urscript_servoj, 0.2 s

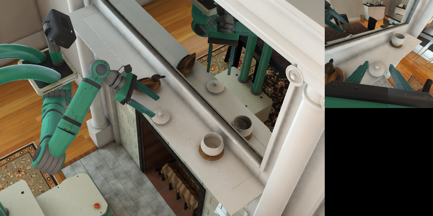R joints 121 100 -40 130 -92 94 57, 313 -410 80, 54 -55 -64, -71 -70 0, 78. Camera -267 -1313 1421, 35 51 -78, 82 -57 0
servoj([2.1048, 1.7530, -0.6985, 2.2675, -1.6108, 1.6465, 0.9958])
rq_move(99)

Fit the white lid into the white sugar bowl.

servoj([2.0937, 1.7248, -0.7473, 2.2936, -1.6611, 1.6282, 1.0096])
rq_move(170)
